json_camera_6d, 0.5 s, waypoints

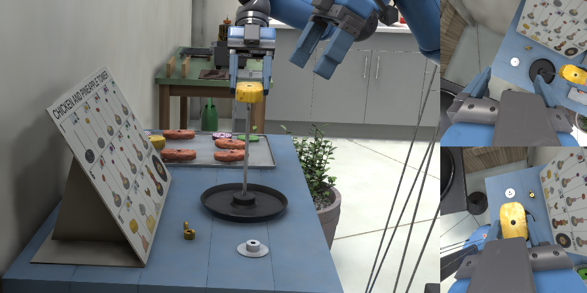R 58 -118 1117, -5 94 -32, -100 -5 3, 54. L 145 -133 903, -48 86 15, -24 -30 92, 94. Base. Camera 474, 3 -95 -30
{"right": {"position": [0.058, -0.118, 1.117], "rotation": [-0.009, -0.325, -0.946, -0.999, -0.047, 0.026], "gripper": 0.054}, "left": {"position": [0.145, -0.133, 0.903], "rotation": [-0.842, -0.411, -0.349, -0.238, -0.296, 0.925], "gripper": 0.094}, "base": [0.000, 0.000, 0.000]}

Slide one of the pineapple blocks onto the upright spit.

{"right": {"position": [0.058, -0.118, 1.117], "rotation": [-0.011, -0.321, -0.947, -0.999, -0.045, 0.027], "gripper": 0.052}, "left": {"position": [0.145, -0.132, 0.903], "rotation": [-0.842, -0.411, -0.349, -0.238, -0.296, 0.925], "gripper": 0.094}, "base": [0.000, 0.000, 0.000]}
